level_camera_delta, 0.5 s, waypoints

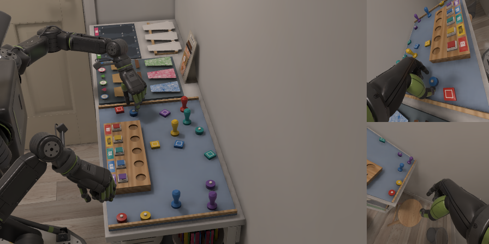R -210 1016 954, 1 100 0, 100 -1 4, 27, tips 15 18 125, 15 76 126, 7 44 74, -10 40 66, -22 39 60. L -181 1191 1597, 0 100 0, -63 0 77, 26, tips 14 -19 124, 14 -75 125, 7 -43 74, -10 -40 66, -21 -39 59. Base. Camera 2046, 1 62 78, 100 -1 0

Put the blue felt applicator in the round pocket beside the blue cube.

R500500500500500500501t500499500i500500500m500500500r500500500l500500500 L504526498499499499499t500500500i500500500m500500500r500500500l500500500 B500500500
